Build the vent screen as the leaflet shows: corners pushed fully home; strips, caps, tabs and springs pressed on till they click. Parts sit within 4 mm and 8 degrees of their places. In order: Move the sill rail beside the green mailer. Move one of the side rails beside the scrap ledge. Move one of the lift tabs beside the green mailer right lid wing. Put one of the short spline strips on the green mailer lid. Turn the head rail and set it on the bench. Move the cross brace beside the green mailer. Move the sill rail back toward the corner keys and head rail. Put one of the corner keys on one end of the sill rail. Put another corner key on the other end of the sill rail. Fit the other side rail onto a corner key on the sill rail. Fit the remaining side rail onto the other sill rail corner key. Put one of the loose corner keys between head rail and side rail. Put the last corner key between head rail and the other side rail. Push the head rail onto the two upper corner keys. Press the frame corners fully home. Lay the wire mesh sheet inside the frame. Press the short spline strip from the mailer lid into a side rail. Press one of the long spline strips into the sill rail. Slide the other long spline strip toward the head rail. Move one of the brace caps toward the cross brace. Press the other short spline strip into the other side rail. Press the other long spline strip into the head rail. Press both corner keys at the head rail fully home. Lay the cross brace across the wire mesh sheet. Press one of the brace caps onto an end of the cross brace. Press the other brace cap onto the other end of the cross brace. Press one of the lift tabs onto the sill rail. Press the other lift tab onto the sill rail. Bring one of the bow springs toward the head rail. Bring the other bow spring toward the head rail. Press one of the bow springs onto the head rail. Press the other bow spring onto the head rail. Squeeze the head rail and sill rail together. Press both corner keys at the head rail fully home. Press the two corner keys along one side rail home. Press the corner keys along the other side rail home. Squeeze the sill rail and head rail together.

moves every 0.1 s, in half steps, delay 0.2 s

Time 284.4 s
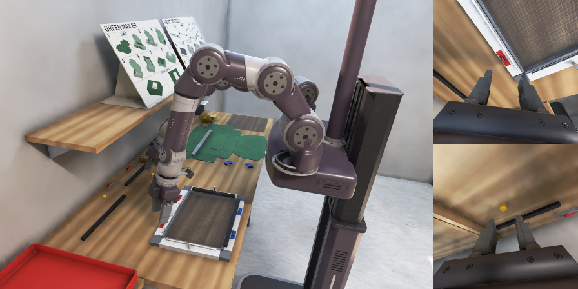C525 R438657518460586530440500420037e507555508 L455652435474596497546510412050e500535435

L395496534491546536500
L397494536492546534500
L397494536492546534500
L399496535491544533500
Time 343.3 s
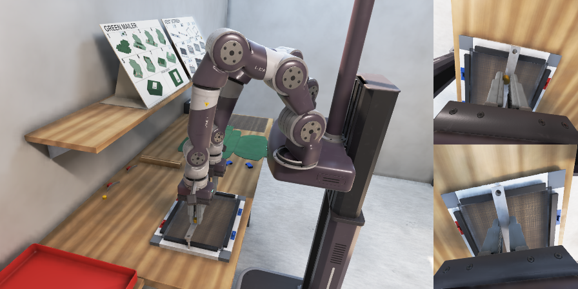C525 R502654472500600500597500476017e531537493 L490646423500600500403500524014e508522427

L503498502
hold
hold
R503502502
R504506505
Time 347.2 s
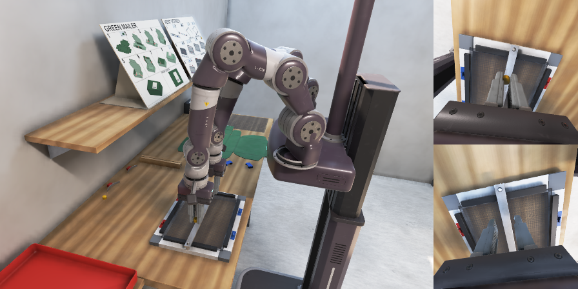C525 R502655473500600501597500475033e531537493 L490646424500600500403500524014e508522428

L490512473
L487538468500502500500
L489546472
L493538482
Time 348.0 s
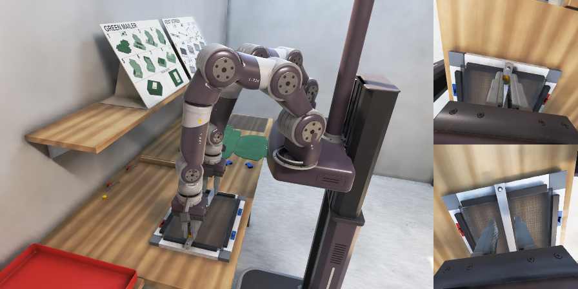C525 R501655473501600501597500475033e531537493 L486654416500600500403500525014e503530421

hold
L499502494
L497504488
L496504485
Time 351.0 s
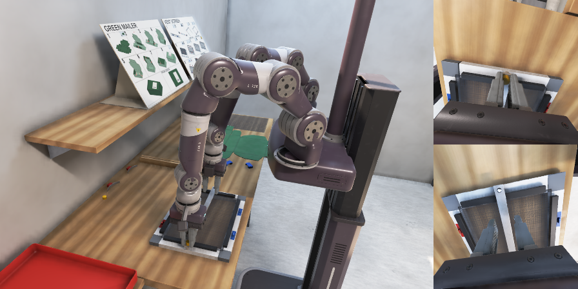C525 R502655473500600501597500475033e531537493 L485659413500600500403500526014e501534418

L502498501
hold
L503496502
L504494501
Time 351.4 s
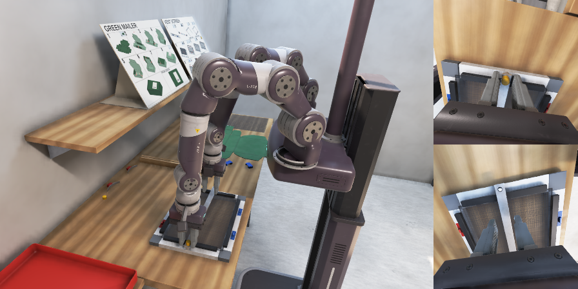C525 R501655473501600501597500475033e531537493 L485659413500600500403500526026e501534418

L504482501
L502468501
L502464501
L502470501
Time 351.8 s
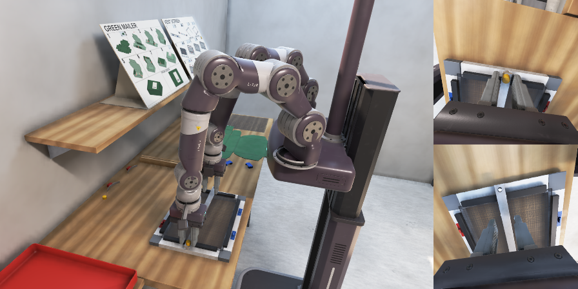C525 R502655473501600501597500475033e531537493 L485656413500600500403500526026e503531419

L502482501
hold
hold
hold
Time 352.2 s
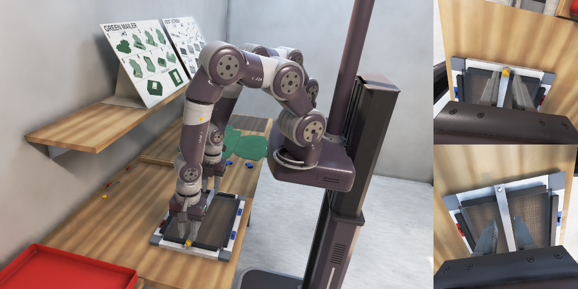C525 R502655473501600501597500475033e531537493 L485652413500600500403500526026e505528420

L480498520505486504511
L453500540508472506500
L426500560513458510500
L409500572517450510500
L401498576520448513500
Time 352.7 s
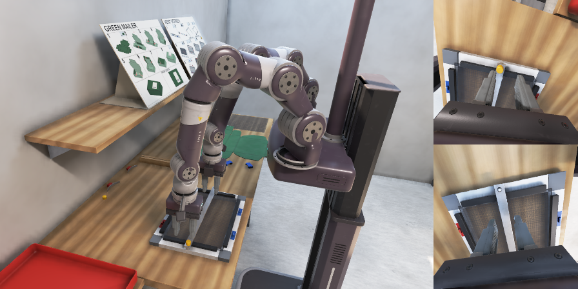C525 R502654473500600501597500475033e531537493 L479652418497600504401497513037e502530423

L401498576525450513500
L405496574527452515500
L409496572528454516500
L411496571531456515500
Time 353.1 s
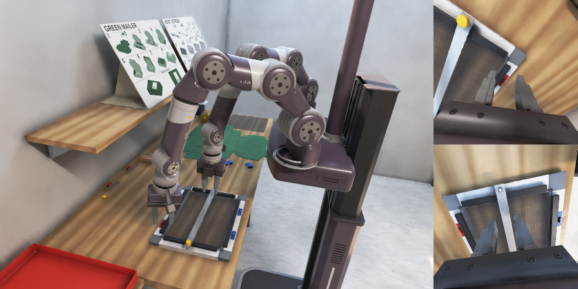C525 R502655473500600501597500475033e531537493 L458652433486598516403490476037e498535430

L412496569531458515500
L414496569531460515500e485540521
Re498502499 L416496567533462517500e486542519
L418496564535462516500
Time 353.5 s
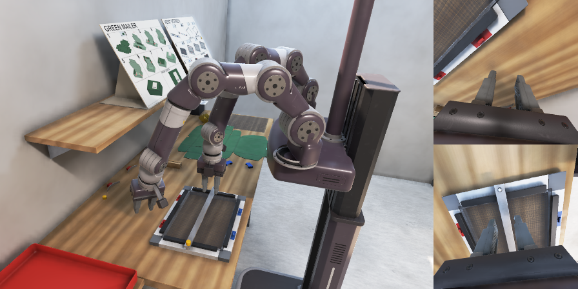C525 R502655473500600501597500475033e531537493 L440652447470591528416489446037e495543435

L416496563533464517500
L411504566528470513500
L407514568522478511500
L412516565514488508500
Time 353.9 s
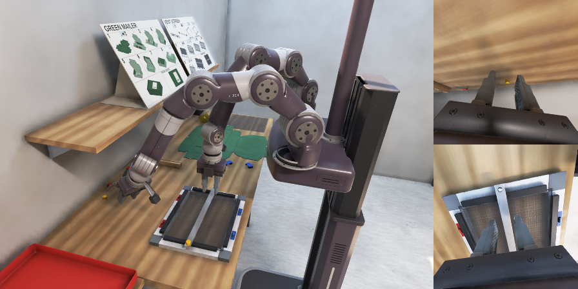C525 R502654473500600501597500475033e531537493 L422652460453579538434496425037e492553440

L422512555
L438504544500498503500
L456498532
L477494518
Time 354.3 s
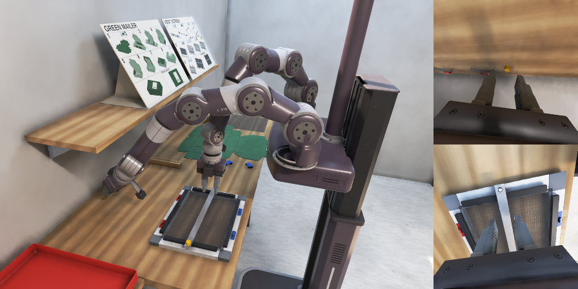C525 R501655473500600501597500475033e531537493 L405655473447575541439501420037e486566446

hold
hold
hold
L496516505
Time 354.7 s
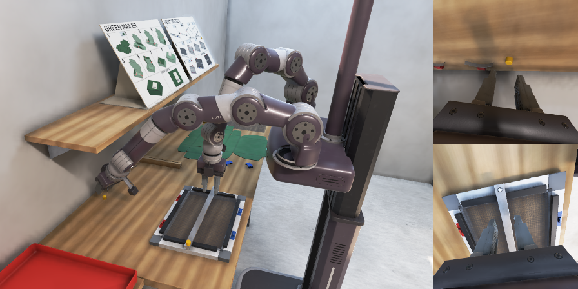C525 R502655473500600501597500475033e531537493 L401655476447575540440500420037e485568447

L491534508
L491540508
L492534507
L498524503500500503500
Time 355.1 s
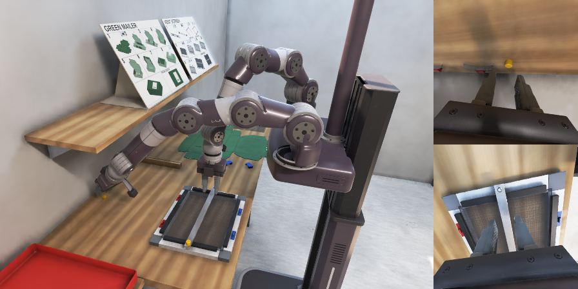C525 R502655473500600501597500475033e531537493 L399661477447575540440500420037e484575448

L502514501
hold
hold
hold
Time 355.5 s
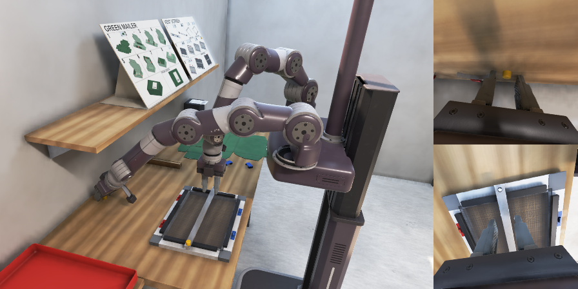C525 R502654473500600501597500475033e531537493 L398664477446574541440500420037e484580448

L504498501
L504494501
L504492501500500500463
L504492501500500500500
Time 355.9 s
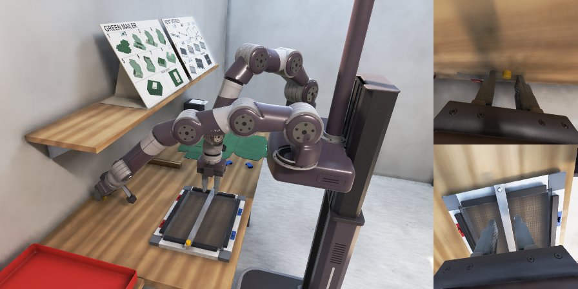C525 R502655473501600501597500475033e531537493 L398664477446574540440500420037e484579448

hold
hold
hold
hold
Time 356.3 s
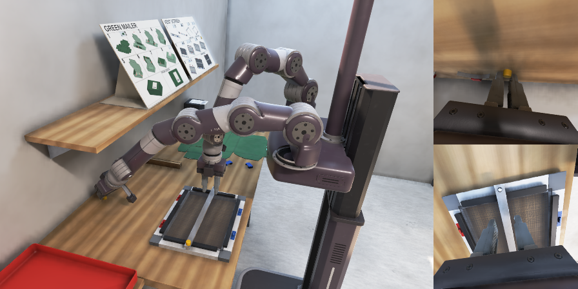C525 R502655473501600501597500475033e531537493 L398663477446574540440500420013e484579448

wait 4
L504496501
hold
hold
hold
R507492525500508500500
R508486553500518500500
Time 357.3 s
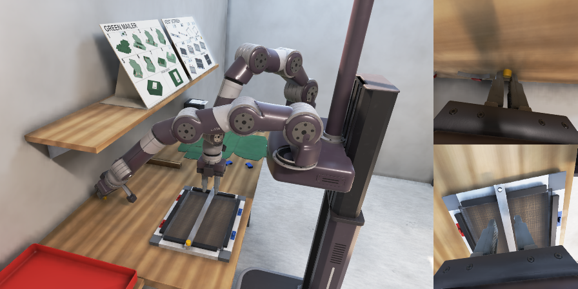C525 R502655473501600501597500475033e531537493 L398663477446574540440500420013e484578448

R511488586500526500500
R516494606500532500500
R519496616500536500500
R518496617502538501500
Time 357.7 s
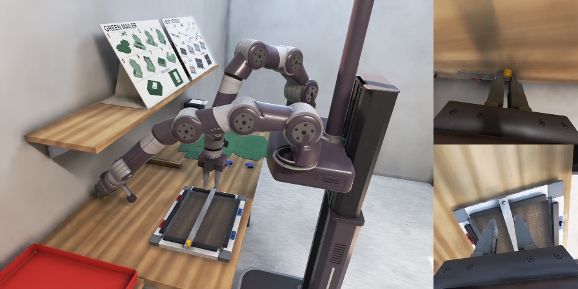C525 R503653486501600500593500462033e530532502 L398663477446574541440500420013e484579448

R518496617502538501500
R518496617503538500500
R518496617503536500500
R518498620503536500500
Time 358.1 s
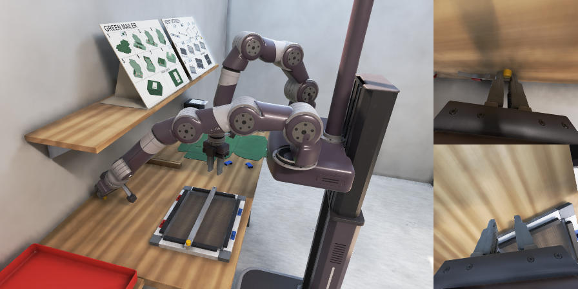C525 R507652512500600500577500436033e529528517 L398663477446574540440500420013e484579448

R519498619500536500500
R516496616500538500500
R516496606503534500500
R515498593503530500500
